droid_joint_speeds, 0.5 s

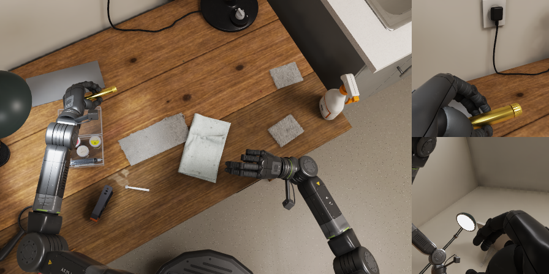R joints 47 17 -56 76 -20 64 62, 419 102 208, -10 98 -20, -31 16 94, 34, tips 15 22 124, 24 71 125, 6 72 126, -10 40 66, -21 39 60. L joints 10 58 4 83 59 -36 38, 548 546 106, 50 -35 -79, -76 -61 -21, 12, tips 15 -32 124, 25 -61 125, 6 -57 125, -10 -43 56, -22 -42 50. Torso joints 264. Camera 78 187 1426, 32 0 -95, 27 -96 8

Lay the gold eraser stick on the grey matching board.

[0.00, 0.00, 0.00, -0.01, 0.00, 0.01, -0.02, 0.64, 0.000, 0.000, 0.000, 0.000, 0.000, 0.000, 0.000, 0.000, 0.000, 0.000, 0.000, 0.000, 0.000, 0.000, 0.000, 0.76, -0.25, -0.32, -0.97, -0.23, 0.15, -0.25, 1.00, 0.000, 0.000, 0.000, 0.000, 0.000, 0.000, 0.000, 0.000, 0.000, 0.000, 0.000, 0.000, 0.000, 0.000, 0.000, 0.000]
